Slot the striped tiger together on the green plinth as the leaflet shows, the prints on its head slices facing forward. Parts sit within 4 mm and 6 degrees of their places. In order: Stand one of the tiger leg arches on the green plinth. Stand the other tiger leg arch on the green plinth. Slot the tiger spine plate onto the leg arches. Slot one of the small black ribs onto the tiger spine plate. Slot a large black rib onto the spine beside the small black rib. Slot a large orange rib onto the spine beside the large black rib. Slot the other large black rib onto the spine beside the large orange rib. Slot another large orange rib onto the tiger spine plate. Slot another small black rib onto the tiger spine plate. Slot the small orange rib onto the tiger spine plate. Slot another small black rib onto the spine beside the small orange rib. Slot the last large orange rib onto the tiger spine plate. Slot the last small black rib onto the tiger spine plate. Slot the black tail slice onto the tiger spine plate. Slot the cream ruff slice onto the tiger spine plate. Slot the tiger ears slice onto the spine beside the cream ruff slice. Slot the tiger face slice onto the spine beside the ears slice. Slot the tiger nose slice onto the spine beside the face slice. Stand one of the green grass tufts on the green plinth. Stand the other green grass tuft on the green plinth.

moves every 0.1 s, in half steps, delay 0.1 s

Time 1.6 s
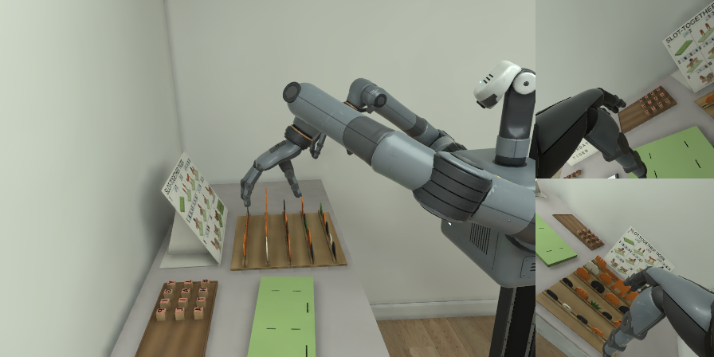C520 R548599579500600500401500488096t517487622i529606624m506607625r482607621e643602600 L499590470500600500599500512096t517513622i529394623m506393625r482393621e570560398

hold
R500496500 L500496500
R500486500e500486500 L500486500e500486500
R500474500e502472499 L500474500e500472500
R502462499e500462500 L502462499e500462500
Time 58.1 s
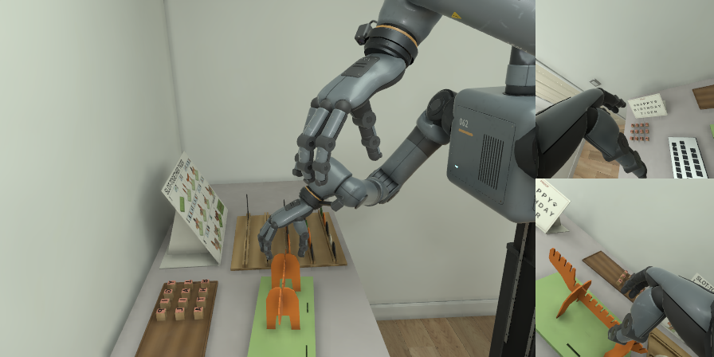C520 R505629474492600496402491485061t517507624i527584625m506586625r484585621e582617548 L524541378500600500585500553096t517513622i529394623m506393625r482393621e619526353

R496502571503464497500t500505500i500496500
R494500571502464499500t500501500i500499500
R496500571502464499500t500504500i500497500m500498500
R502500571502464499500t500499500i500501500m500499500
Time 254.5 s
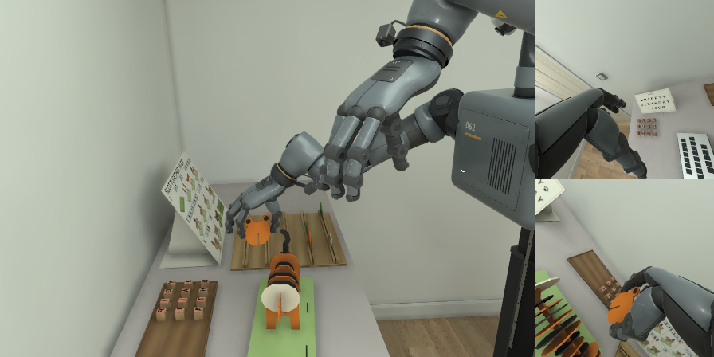C520 R490612467494598520401497485073t517510624i527585625m506613624r482607619e558594538 L530541366500600500582500557096t517513622i529394623m506393625r482393621e627526347

R538512398502536499500e488490389
R537516401502534499500
R532528414500524500500
R527538432498514501500e503488441
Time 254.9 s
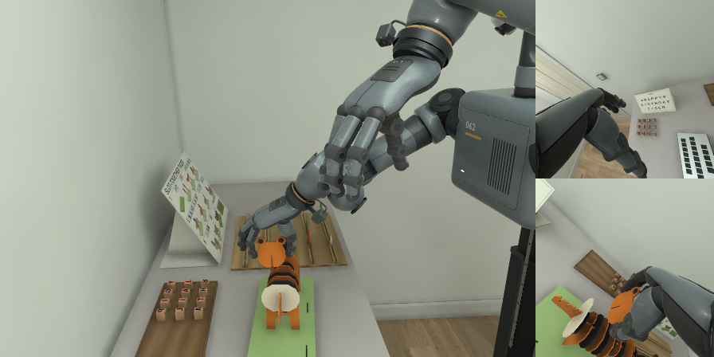C520 R499615445500598522401498513073t517510624i527585625m506613624r482607619e555593514 L530541366500600500582500557096t517513622i529394623m506393625r482393621e627526347

R517536462e496484476
R505526488e495490497
R501516502500500500500e497498503
hold
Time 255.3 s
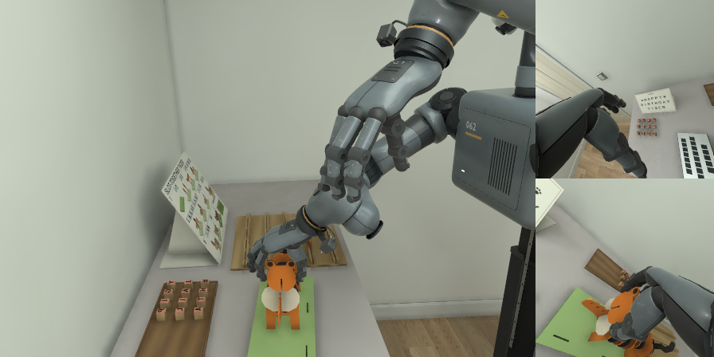C520 R503622435501598522402497519073t517510624i527585625m506613624r482607619e555591506 L530541366500600500582500557096t517513622i529394623m506393625r482393621e627526347

hold
hold
hold
hold
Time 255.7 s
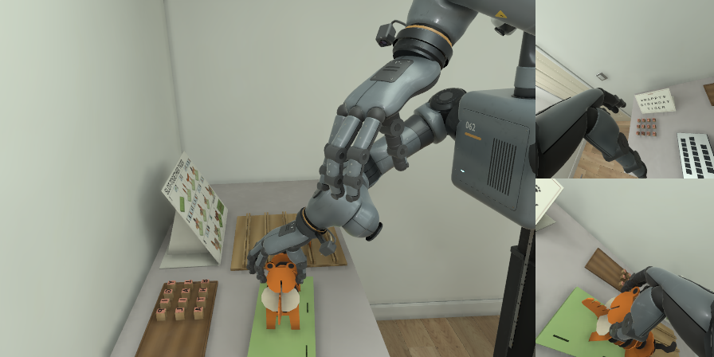C520 R503623436501598522402497519073t517510624i527585625m506613624r482607619e555591506 L530541366500600500582500557096t517513622i529394623m506393625r482393621e627527347

hold
hold
R496504499500502500500
R492508500500504500500e496490499
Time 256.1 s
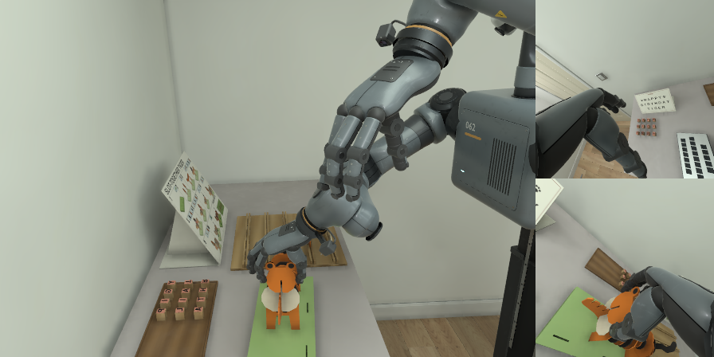C520 R503623436501598522402497519073t517510624i527585625m506613624r482607619e555591506 L530541366500600500582500557096t517513622i529394623m506393625r482393621e627527347

R494514500e494488502
R498518501e495492504
R501520502
R501518502
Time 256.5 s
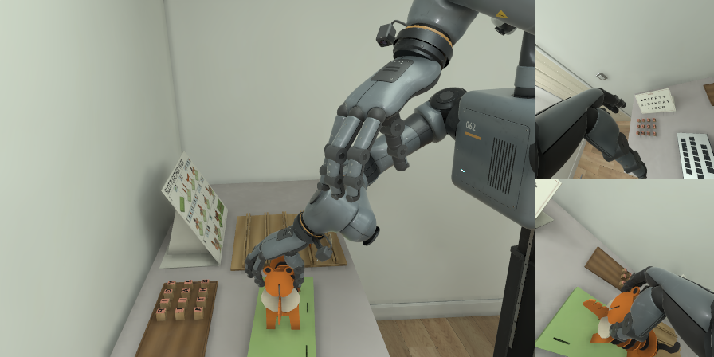C520 R502626436502598522402497521073t517510624i527585625m506613624r482607619e554589506 L530541366500600500582500557096t517513622i529394623m506393625r482393621e627526347

R500520500
R500520500e497496503
R500520500e493490504
R500518500e495492504
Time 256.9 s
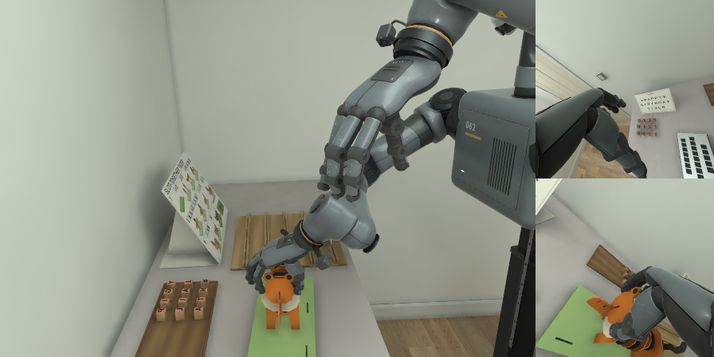C520 R502630436502598522402497521073t517510624i527585625m506613624r482607619e554590507 L530541366500600500582500557096t517513622i529394623m506393625r482393621e627526347

R500518500
R501520502
R501520502
R500518500
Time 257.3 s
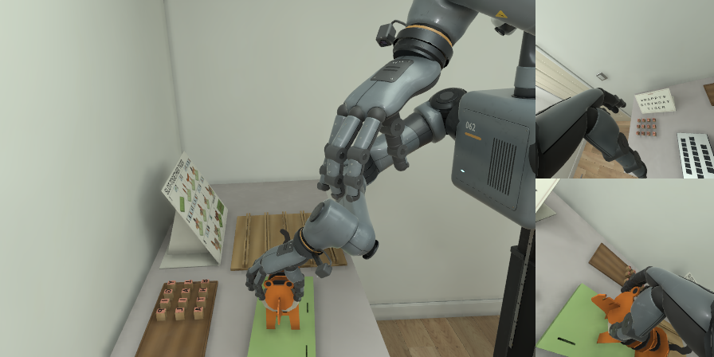C520 R502634436502598522402497521073t517510624i527585625m506613624r482607619e554589507 L530541366500600500582500557096t517513622i529394623m506393625r482393621e627526347

R500512500
R500506500
R500502500
hold
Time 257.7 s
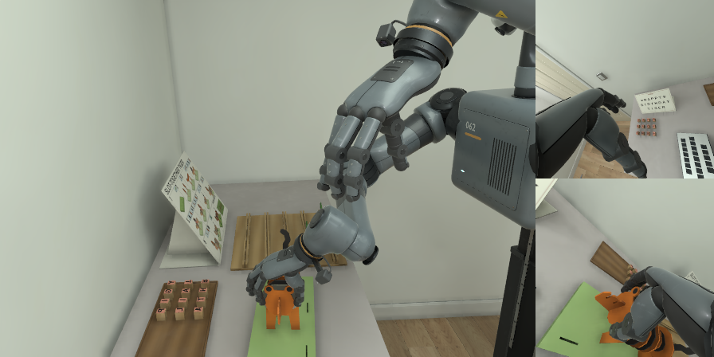C520 R502637436502598522402497521073t517510624i527585625m506613624r482607619e555590507 L530541366500600500582500557096t517513622i529394623m506393625r482393621e627526347

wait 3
Rt500501500i500499500m500501500r500502500
Rt500499500i500499500m500499500r500499500
Ri500501500m500499500r500501500
Rt500498500i500502500r500501500
Rt500498500i500503500r500503500
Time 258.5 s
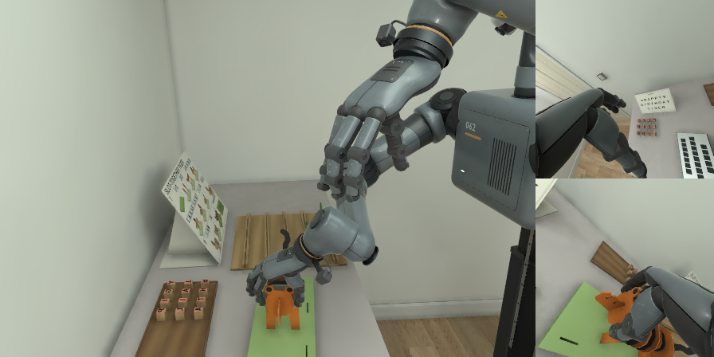C520 R502637436502598522402497521074t517509624i527585625m506613624r482608619e555590507 L530541366500600500582500557096t517513622i529394623m506393625r482393621e627526347

Rt500497500i500503500m500501500r500503500
Rt500488500i501512500m500498500r500500501
Rt500484499i501513500m500496500r500498501
Rt500486499m500495501r500497501
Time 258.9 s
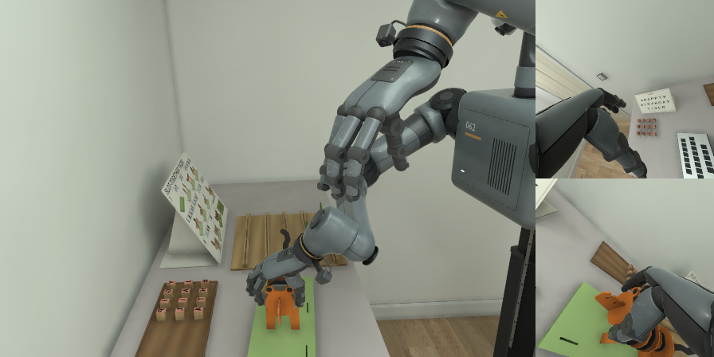C520 R502637436502598522402497521082t516504624i528591625m506613624r482611619e555590507 L530541366500600500582500557096t517513622i529394623m506393625r482393621e627526347

hold
Ri500503500r500498501
Rm500499500
hold
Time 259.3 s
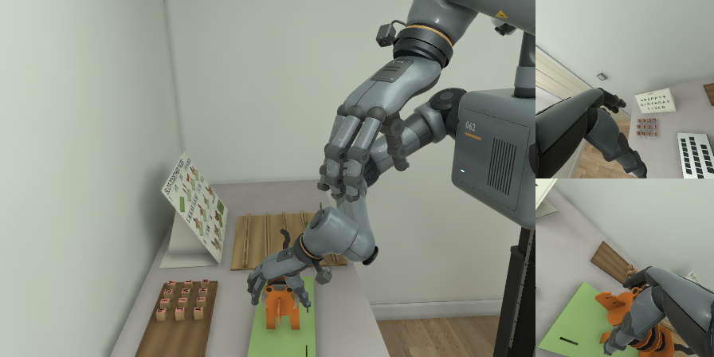C520 R502637436502598522402497521096t516490623i529602625m506608625r482608620e555590507 L530541366500600500582500557096t517513622i529394623m506393625r482393621e627526347

hold
R500492500
R500480500r500498500
R500456500r500497500
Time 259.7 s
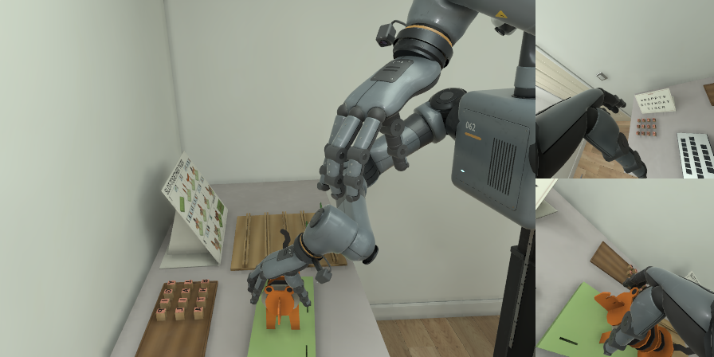C520 R502636436502598522402497521096t516490623i529603624m506607624r482607621e555590507 L530541366500600500582500557096t517513622i529394623m506393625r482393621e627526347

R501430502
R497418518499496498500m500498500e481470522
R489424544499488496500m500497500
R482440569496480495500
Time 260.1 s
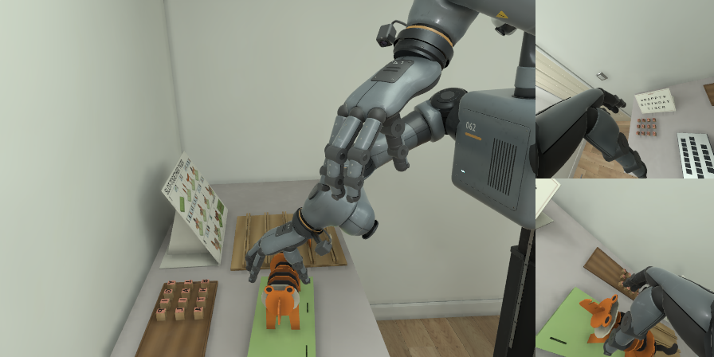C520 R501622438502598521402498518096t516490623i529603624m506606624r482604621e552586509 L530541366500600500582500557096t517513622i529394623m506393625r482393621e627527347

R475462590494470493500
R471480599492466494500
R474492601492464492500e519496621
R476498600492464492500e527490615
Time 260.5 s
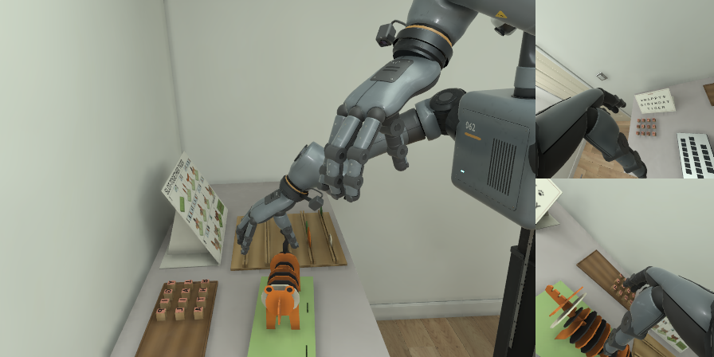C520 R495614457502599517400502496096t516490623i529603624m506605624r482604621e551585531 L530541366500600500582500557096t517513622i529394623m506393625r482393621e627527347

R475502598492464494500
R480506601492464494500
R486506601493466491500
R493506604493466491500
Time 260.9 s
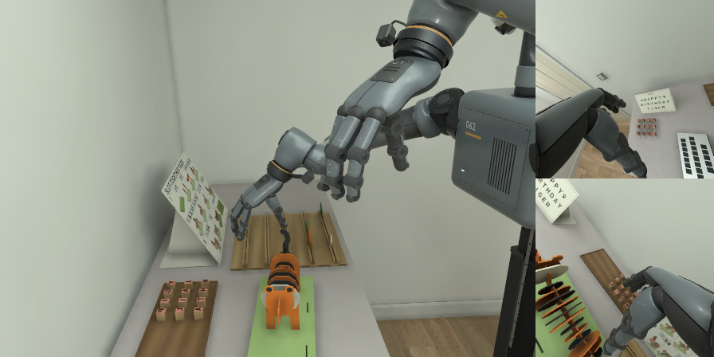C520 R491615479503599512405507469096t516490623i529603624m506605624r482604621e559583555 L530541366500600500582500557096t517513622i529394623m506393625r482393621e627526347

R501506603492464494500
R511506601492464494500
R521506600492464492500
R531508597493464491500
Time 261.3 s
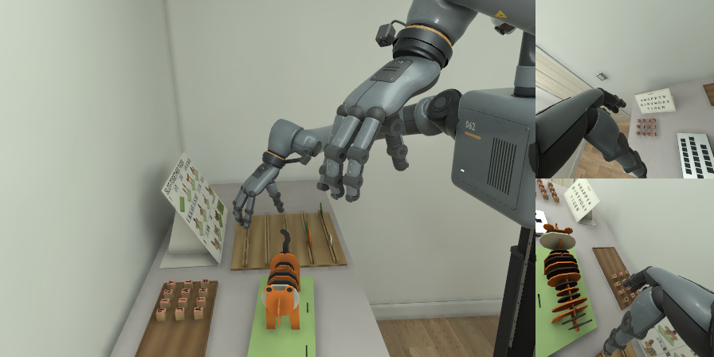C520 R492617501506600507418509444096t516490623i529603624m506605624r482604621e571578573 L530541366500600500582500557096t517513622i529394623m506393625r482393621e627526347

R539508595493464491500
R546508591493464491500
R553508587493464491500
R558512584492464492500
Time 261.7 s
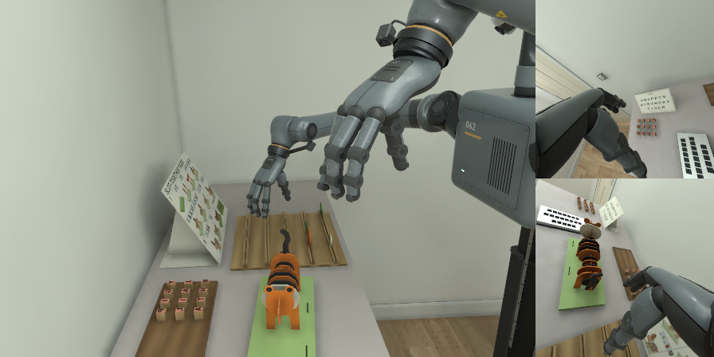C520 R501618521510599504436509423096t516490623i529603624m506605624r482604621e584570585 L530541366500600500582500557096t517513622i529394623m506393625r482393621e627526347

R562516581492464492500e551464526
R560526577493464491500e540472518
R558538575493464491500
R552554569493464489500
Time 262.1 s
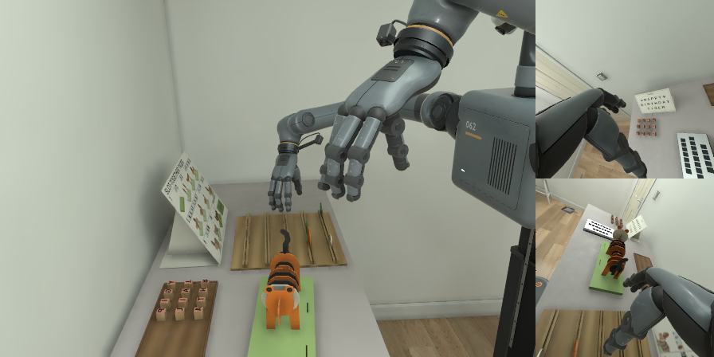C520 R514622538514599501460506409096t516490623i529603624m506605624r482604621e596562591 L530541366500600500582500557096t517513622i529394623m506393625r482393621e627526347

R546568560493464489500
R536584546495466491500
R524594533496472493500
R514584519496482495500
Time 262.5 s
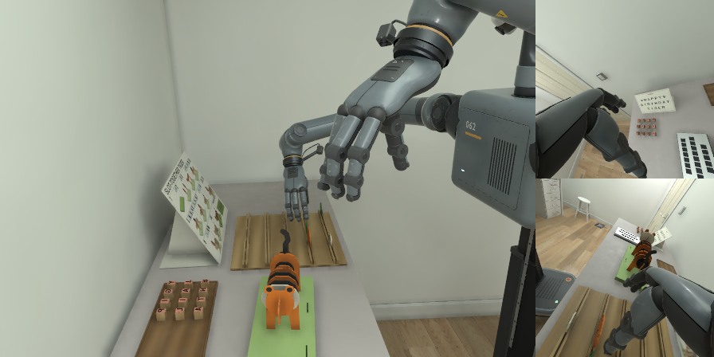C520 R523638550519598500484503401096t516490623i529603624m506605624r482604621e598568591 L530541366500600500582500557096t517513622i529394623m506393625r482393621e627526347

R508562508
R502536501502498499500
hold
hold
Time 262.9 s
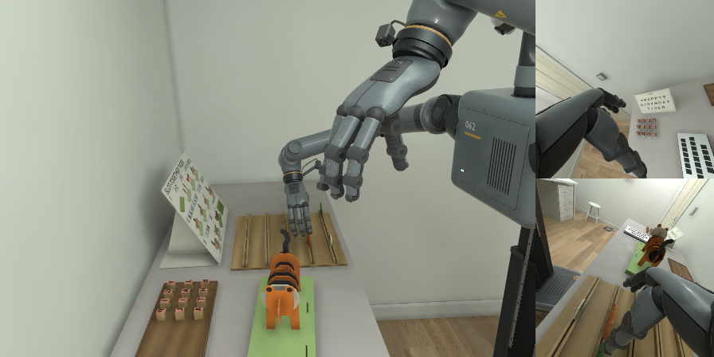C520 R524650552521598500490502400096t516490623i529603624m506605624r482604621e596577589 L530541366500600500582500557096t517513622i529394623m506393625r482393621e627526347

hold
R500500500
hold
Re509532493
Re515558486
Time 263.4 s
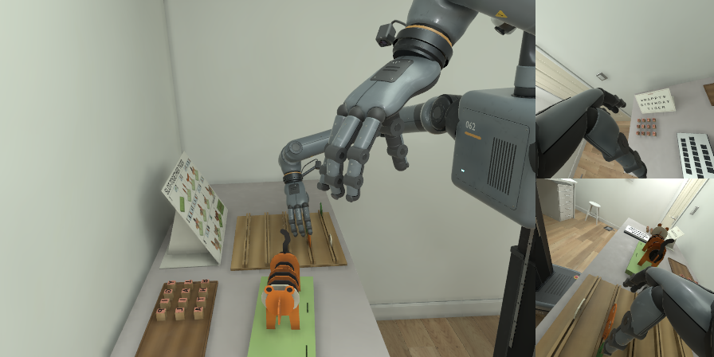C520 R524650552521598500490502401096t516490623i529603624m506605624r482604621e596577589 L530541366500600500582500557096t517513622i529394623m506393625r482393621e627526347

Re516564481
R500500500e512562476
Re509564471
R499500498500498500500e506560467
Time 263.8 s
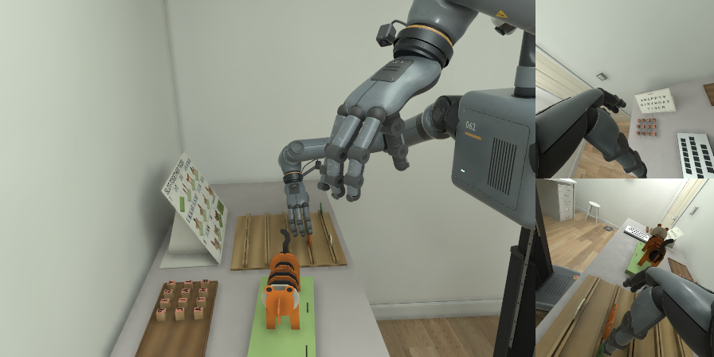C520 R524650552521598500490502401096t516490623i529603624m506605624r482604621e599590585 L530541366500600500582500557096t517513622i529394623m506393625r482393621e627526347

Re504540476
R500500500
hold
hold
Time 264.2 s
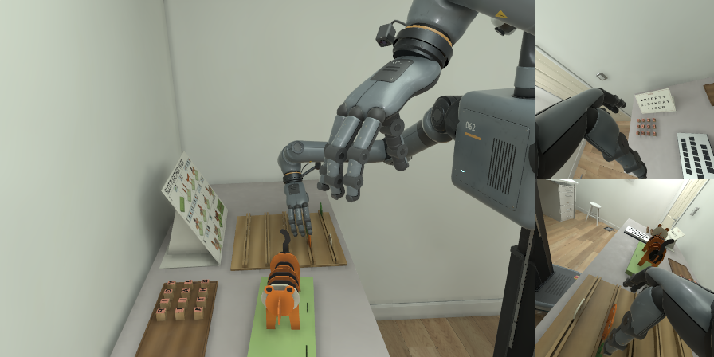C520 R524650552521598500491502400096t516490623i529603624m506605624r482604621e600599580 L530541366500600500582500557096t517513622i529394623m506393625r482393621e627526347

R502506501t500506501i500496500m500497500r500497500
R504514501502502499500t500508501i499491500m500491500r501492500
R504522501i499489500m500488500r501488500
R502526499t500504500i500495500m500495500r500495500
R500528500t500504500i500497500m500495500r500495500
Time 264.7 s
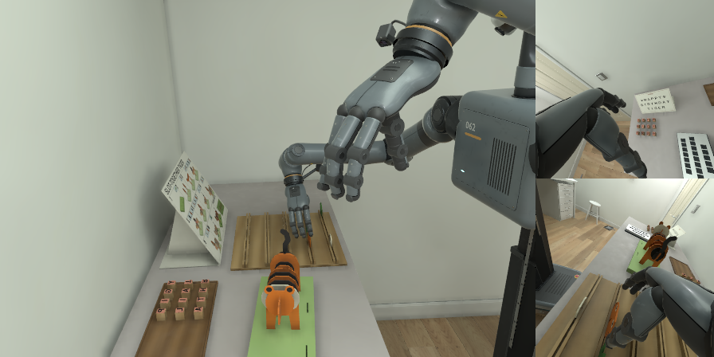C520 R525652552521598501490503401081t517497624i528594625m506596624r483596621e601599580 L530541366500600500582500557096t517513622i529394623m506393625r482393621e627526347

R498526501t500504500
R500516500i500497500m500498500
Rt500510501i500494500m500497500
R501500496t500501500i500499500m500499500
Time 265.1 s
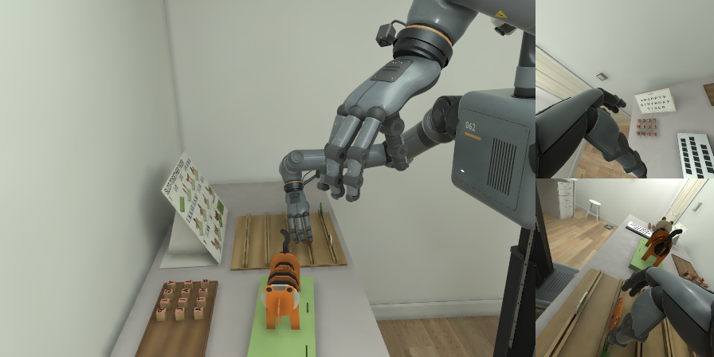C520 R524658552521598501490503401073t517501624i528591625m506592624r483591621e600601578 L530541366500600500582500557096t517513622i529394623m506393625r482393621e627526347

R500498492i500502500
R501498487m500501500
R501502487
R500510494
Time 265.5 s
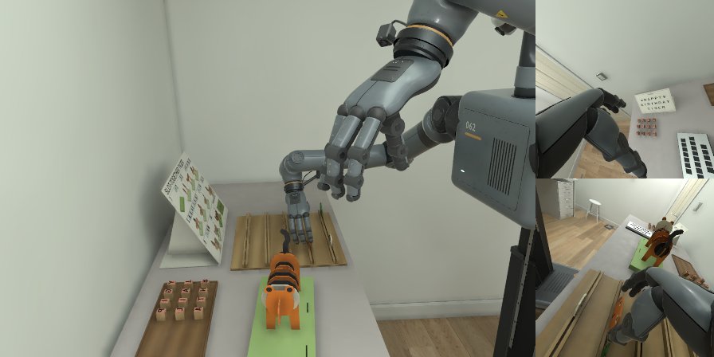C520 R525657550521598501490503401071t517503624i528590625m506591624r483591621e601601578 L530541366500600500582500557096t517513622i529394623m506393625r482393621e627526347

R499518498
R500522500
R500522500
R500514500
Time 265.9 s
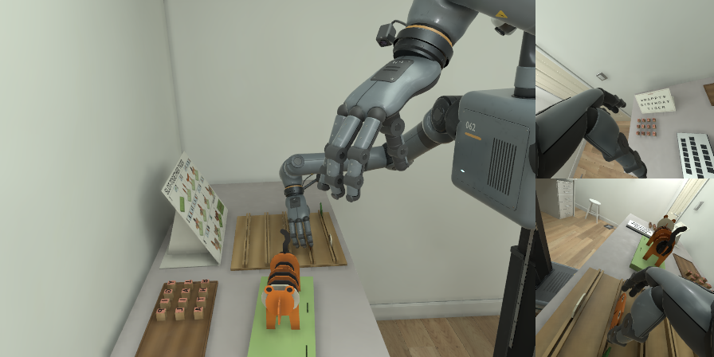C520 R525661549521598501490503401072t517502624i528591625m506591624r483591621e600602577 L530541366500600500582500557096t517513622i529394623m506393625r482393621e627526347

hold
hold
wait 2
Rt500504500i500495500m500495500r500495500
hold
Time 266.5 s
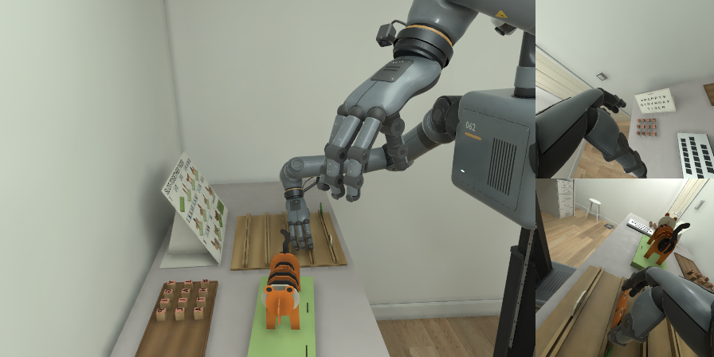C520 R525663549521598501490503401072t517502624i528591625m506591624r483591621e600603577 L530541366500600500582500557096t517513622i529394623m506393625r482393621e627526347

Rt500504500i500495500m500495500r500495500
Rt500499500i500499500m500499500r500495500
Rt500502500i500499500r500495500
hold
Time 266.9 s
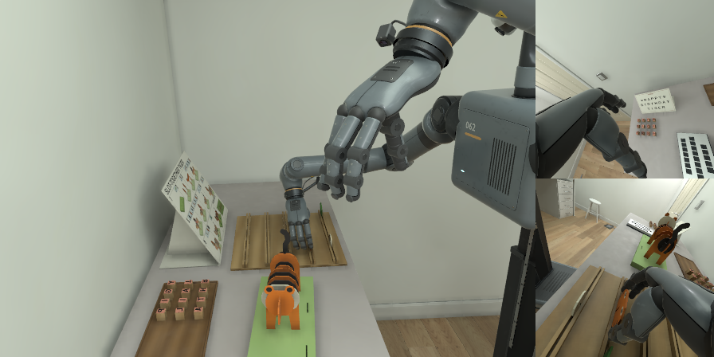C520 R525663549521598501490503401065t516504624i527587625m506586624r484584621e600603577 L530541366500600500582500557096t517513622i529394623m506393625r482393621e627526347

Ri500498500
Rr500499500
Rm500499500r500499500
Rt501502500
hold
Rm500502500r500502500
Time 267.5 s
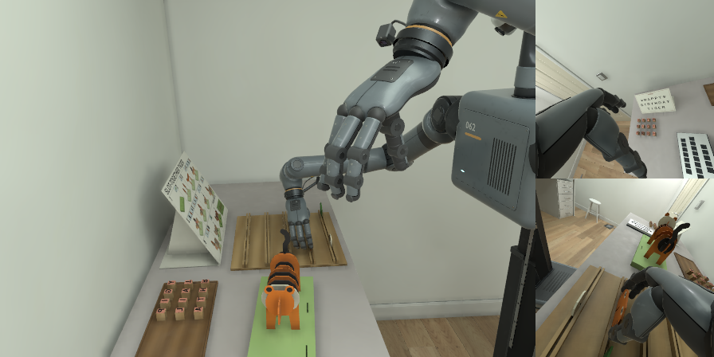C520 R525663549521598501490503401064t517505624i527587625m506586624r484581621e600603577 L530541366500600500582500557096t517513622i529394623m506393625r482393621e627526347

hold
Rt500502500
Rm500502500r500502500
Rm500502500r500502500
Rm500502500r500502500
Rm500502500r500502500
Rm500502500r500502500
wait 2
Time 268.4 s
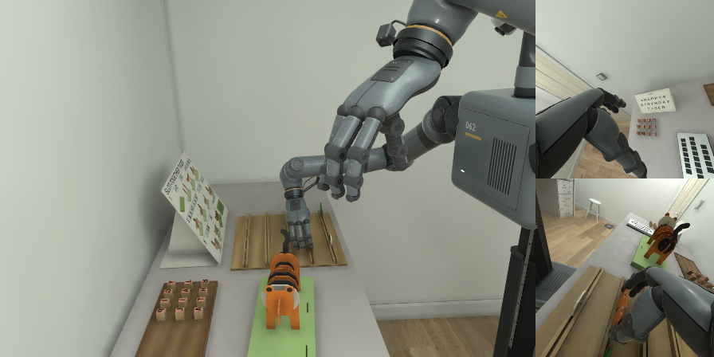C520 R524663549521598501490503401067t517506624i527587625m506591624r484586621e600603577 L530541366500600500582500557096t517513622i529394623m506393625r482393621e627526347

R500486500m500514499r499513499
R500468500
R500442500m500514498r499513498
R501418498500502500500m500509499r499509499
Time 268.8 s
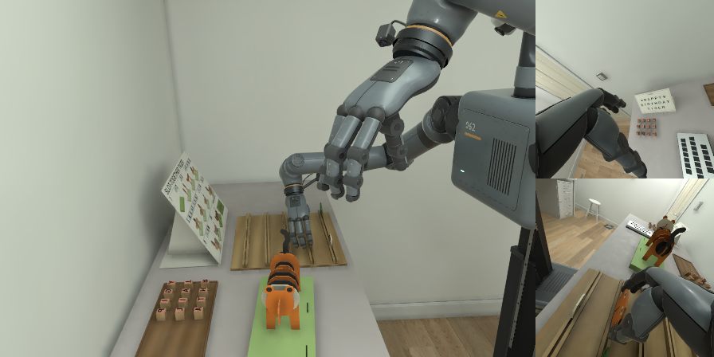C520 R524658549521598501490503401073t517506624i527587625m506603624r483598620e600602578 L530541366500600500582500557096t517513622i529394623m506393625r482393621e627526347

R498402494500512500500m500507500r499507499
R497392490500522500500m500505500r500505500
R494392485500528500500
R489392476500534500500
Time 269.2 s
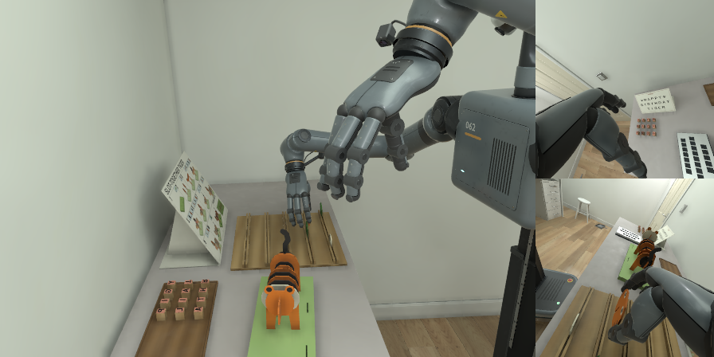C520 R524636548520598499479503402077t517505623i527587625m506612623r482607619e603597582 L530541366500600500582500557096t517513622i529394623m506393625r482393621e627526347

R484398463498538499500
R476406451498538499500
R468422436500536500500
R462438423500536500500
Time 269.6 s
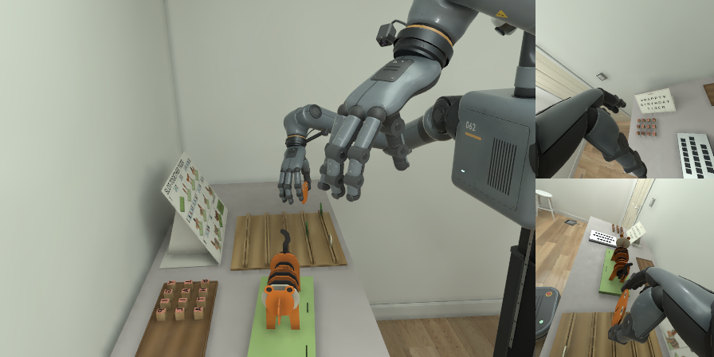C520 R519615539519598493453503412078t517506624i527587625m506613623r482607620e602593584 L530541366500600500582500557096t517513622i529394623m506393625r482393621e627526347

R459462412500538500500
R455478404500538500500
R456492400498538501500
R457500398499536502500
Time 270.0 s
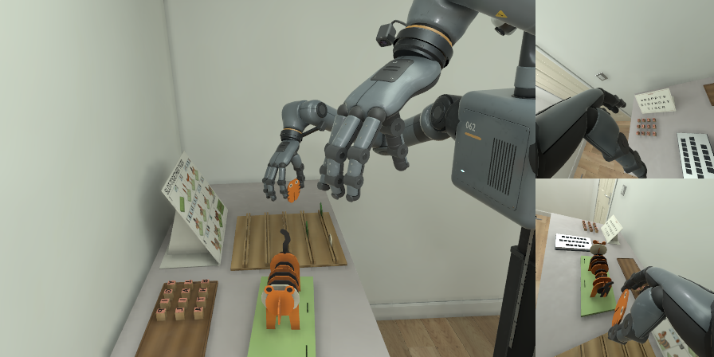C520 R510607519517598489430504428078t517506624i527587625m506613623r482607620e593591582 L530541366500600500582500557096t517513622i529394623m506393625r482393621e627526347

R463502396499536502500
R467502395499538502500
R475502393500538500500
R480502389500538500500
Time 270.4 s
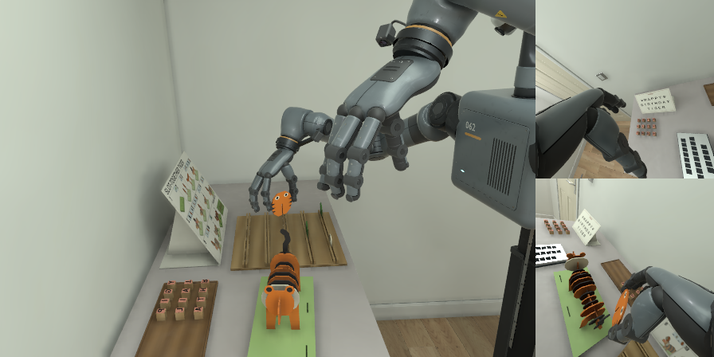C520 R502607497513598484413504450078t517506624i527587625m506613623r482607620e581592574 L530541366500600500582500557096t517513622i529394623m506393625r482393621e627526347

R484502390501538502500
R490502389501536502500
R496502389501536502500
R501502390499538502500
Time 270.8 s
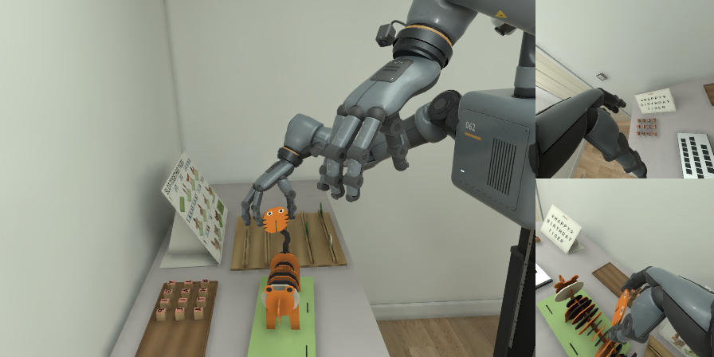C520 R499607472508598482403504476078t517506624i527587625m506613623r482607620e568595559 L530541366500600500582500557096t517513622i529394623m506393625r482393621e627526347

R505506391498538501500
R507510388500536500500
R506520393500534500500
R505532399501534502500
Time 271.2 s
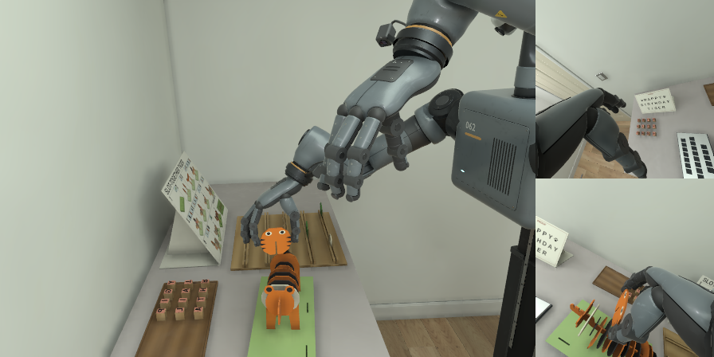C520 R500609448503598481400504504078t517506624i527587625m506613623r482607620e559597537 L530541366500600500582500557096t517513622i529394623m506393625r482393621e627526347

R504552422501526502500
R504562445498514501500
R501552475498506501500
R501534496
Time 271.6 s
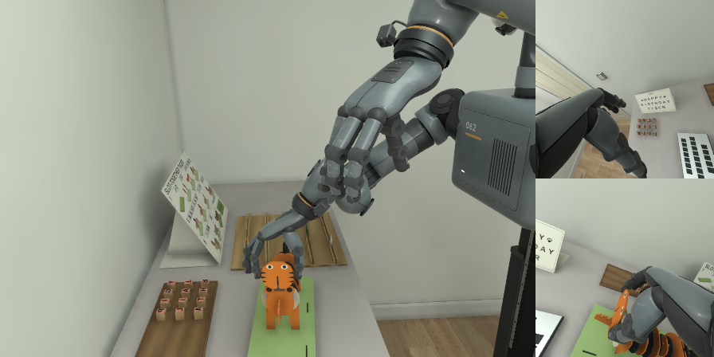C520 R501620432499598481402503520078t517506624i527587625m506613623r482607620e558598519 L530541366500600500582500557096t517513622i529394623m506393625r482393621e627526347

R501518504
R501506502
hold
hold
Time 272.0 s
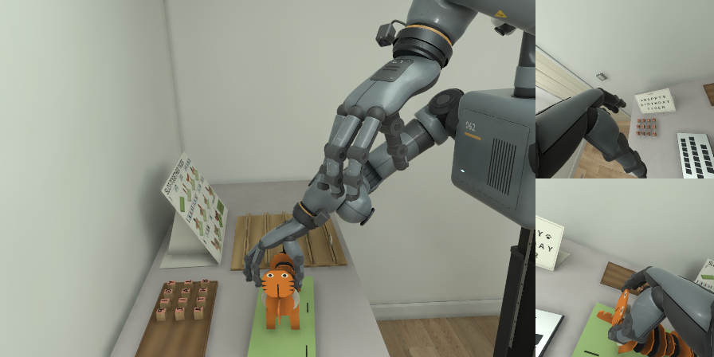C520 R501623433499598480402503521078t517506624i527587625m506613623r482607620e559600519 L530541366500600500582500557096t517513622i529394623m506393625r482393621e627526347

hold
hold
hold
R502506499
R502512499
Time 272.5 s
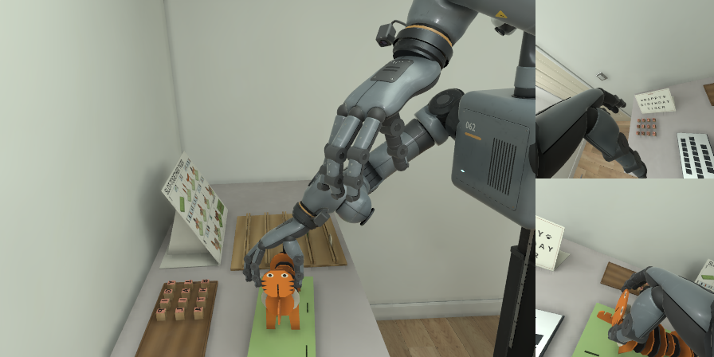C520 R501623433499598480402503521078t517506624i527587625m506613623r482607620e559600519 L530541366500600500582500557096t517513622i529394623m506393625r482393621e627526347

R502516499
R500518500
R500520500
R501520502e502502506
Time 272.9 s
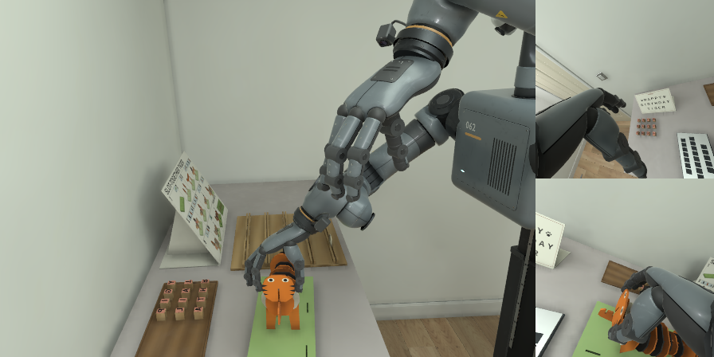C520 R501626432499598481402503520078t517506624i527587625m506613623r482607620e560601519 L530541366500600500582500557096t517513622i529394623m506393625r482393621e627526347

R501520502
R501520502
R500522500
R500520500
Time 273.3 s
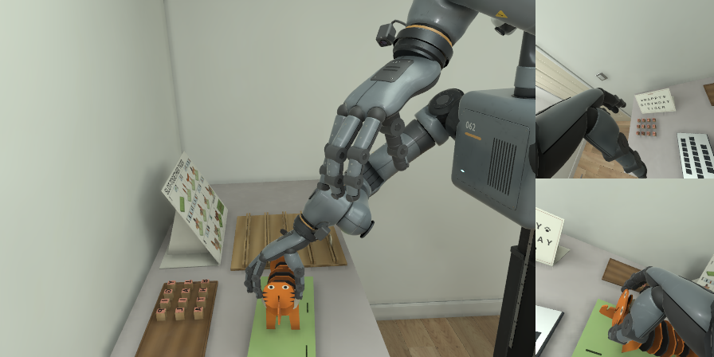C520 R501631433499598481402503521078t517506624i527587625m506613623r482607620e561602520 L530541366500600500582500557096t517513622i529394623m506393625r482393621e627526347

R500518500
R500520500
R500520500
R501520502
